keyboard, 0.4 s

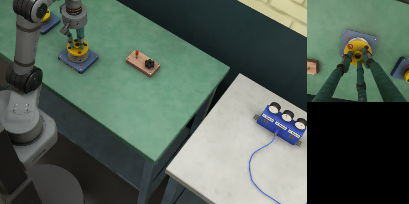R -212 1299 1140, 0 100 -1, -94 -1 -35, 34. Base. Camera 1401, 8 83 55, 100 -9 0

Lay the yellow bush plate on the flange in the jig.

> f18 x34
